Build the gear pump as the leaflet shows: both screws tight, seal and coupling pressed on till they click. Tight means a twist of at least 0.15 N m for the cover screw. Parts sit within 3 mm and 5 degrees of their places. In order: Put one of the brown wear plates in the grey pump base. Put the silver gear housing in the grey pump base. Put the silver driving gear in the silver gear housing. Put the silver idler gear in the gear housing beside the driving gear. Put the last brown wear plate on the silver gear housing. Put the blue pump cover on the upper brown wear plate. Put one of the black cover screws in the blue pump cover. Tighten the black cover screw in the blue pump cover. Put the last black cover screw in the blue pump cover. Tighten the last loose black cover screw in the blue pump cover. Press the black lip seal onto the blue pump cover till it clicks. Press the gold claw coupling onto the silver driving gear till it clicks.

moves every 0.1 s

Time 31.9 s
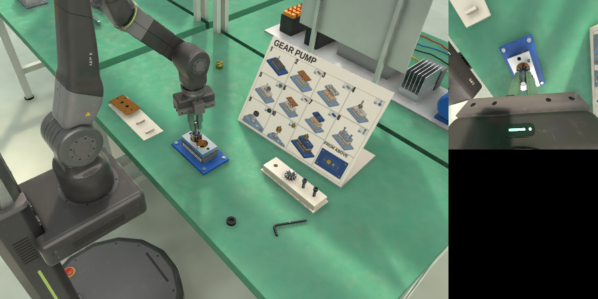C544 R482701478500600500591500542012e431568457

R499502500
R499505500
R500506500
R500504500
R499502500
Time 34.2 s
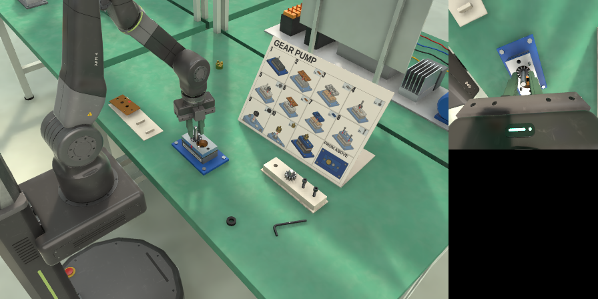C544 R482706478500600500591500542023e436569460

hold
R499492500
R499483500
R500476499
R504473497500500500510
R518477491
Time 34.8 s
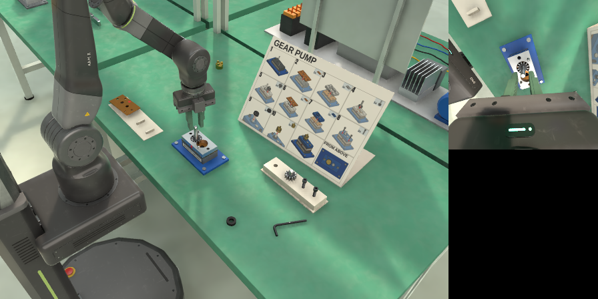C544 R483697478500600500591500542023e429567455

R534483484
R544493478
R549499476
R550503475
R550505475
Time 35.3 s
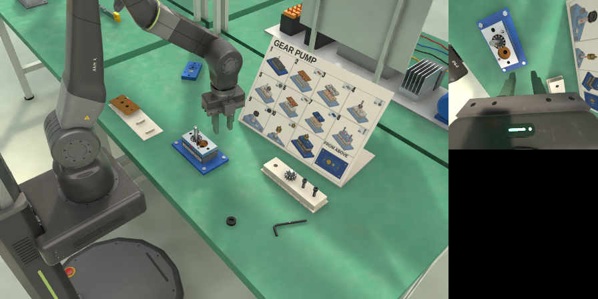C544 R505693467499600501591500542033e441570453

R550507475
R550507476
R549506476
R549507475
R549509475
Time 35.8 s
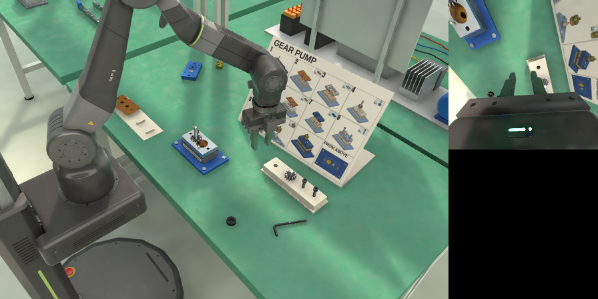C544 R532697454499600500591500542033e462579452

R547512477
R540515481
R531517485
R517514491
R506509496
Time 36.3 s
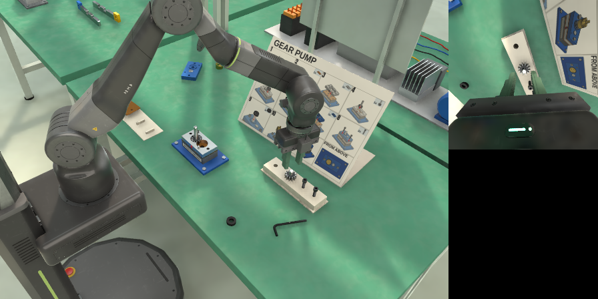C544 R552705445499600500591501542033e478590449

R500504499
hold
R499500500
hold
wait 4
R498498501
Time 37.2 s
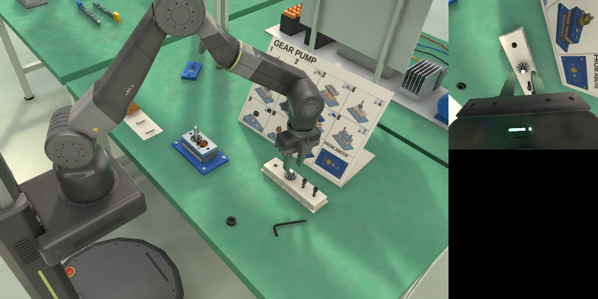C544 R552706445500600500591500542033e479591449

hold
hold
hold
R498507500
R498515501
R498517501
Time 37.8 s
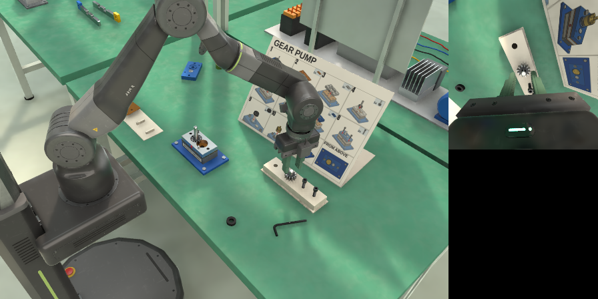C544 R552709445500600500591500542033e480592449

R498514500
R498507500
hold
hold
R499499500500500499468
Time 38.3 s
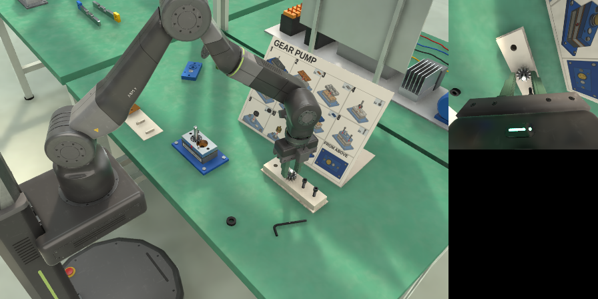C544 R552713445500600500591500542033e482594450

hold
hold
hold
hold
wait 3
R499492500
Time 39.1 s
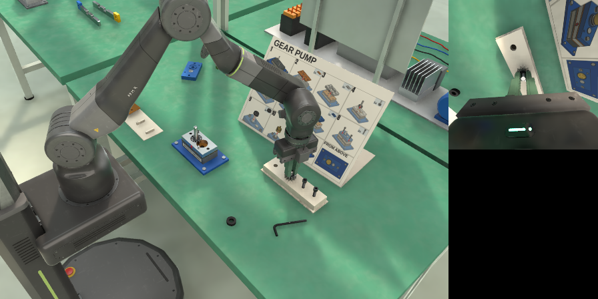C544 R552713445500600500591500542011e482593450

R497484501
R489476504500501500500
R478473509500502501500
R463473516500504500500
R450478522500506500500
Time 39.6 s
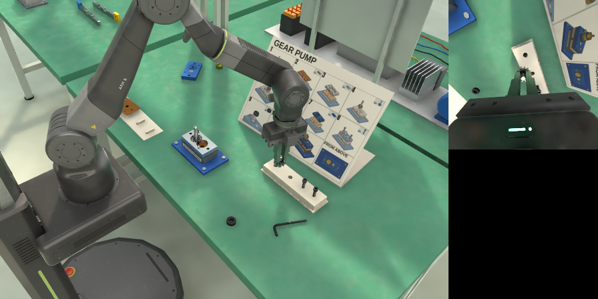C544 R540701450501600500593499537011e471585450

R442484524500507500500
R441488525500507500500
R441490525500506501500
R441490525500506501500
R441492525500507501500
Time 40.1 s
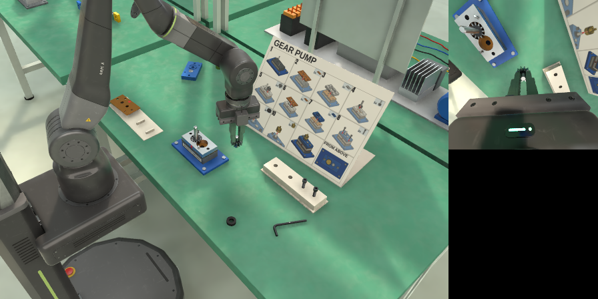C544 R509696463500600500597500526011e447572453

R441494524500507500500
R446501523501506500500
R454508519501504501500
R471517512500503501500
R487522506
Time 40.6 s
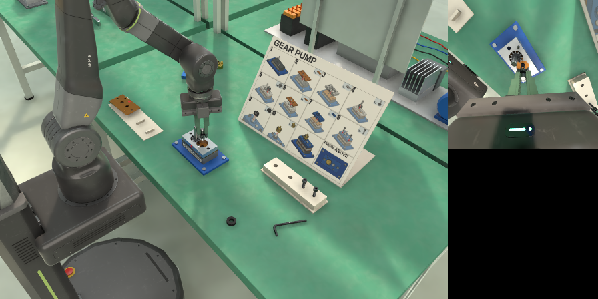C544 R487700472500600499598500517011e432567454

R497519502
R500511501
R500505500
hold
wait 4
R500500499
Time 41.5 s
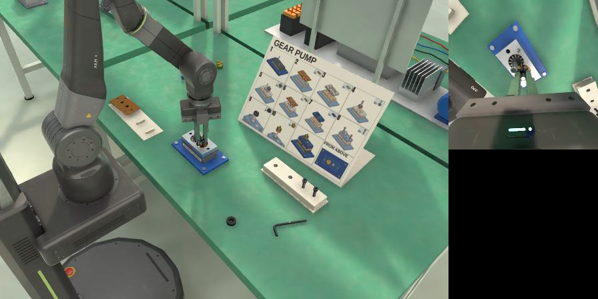C544 R487704473500600500598500517011e437569458

hold
hold
hold
R499503500
R500505500500501500500
R500506500
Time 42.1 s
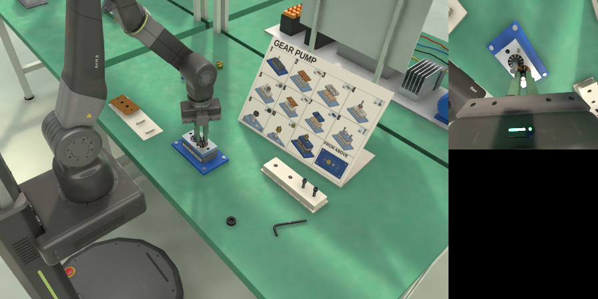C544 R487706472500600500599500517011e438570458

R500504500
R499502499
hold
R499502500500500500500
hold
